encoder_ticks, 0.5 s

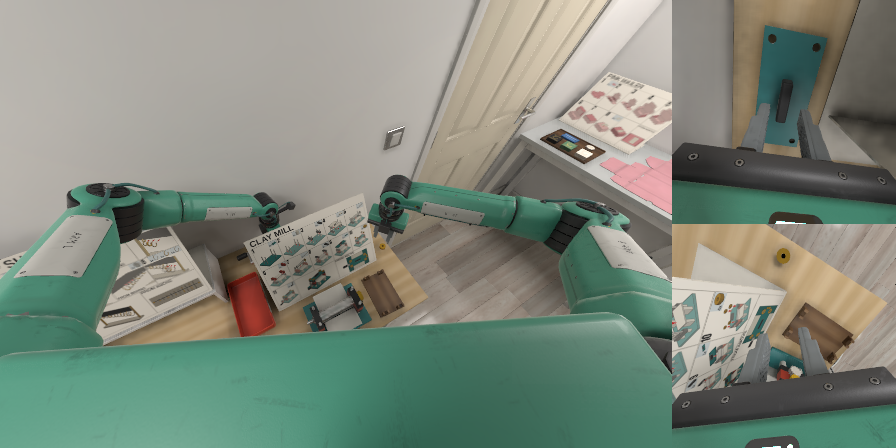R joints 60 43 -84 106 -115 82 91, 521 -185 203, 0 0 -100, -45 -89 0, 32. L joints 72 27 -117 72 -96 52 -15, 619 200 61, 0 -1 -100, -91 -42 0, 32. Torso joints 909. Base. Camera 129 -5 839, 58 -4 -82, -6 -100 0
2736,2534,1094,3257,742,2985,3078,32,2873,2354,714,2866,959,2634,1882,32,909,0,0,2048

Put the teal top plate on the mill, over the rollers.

2736,2534,1094,3257,741,2984,3078,32,2832,2323,705,2797,968,2599,1853,32,910,0,0,2048
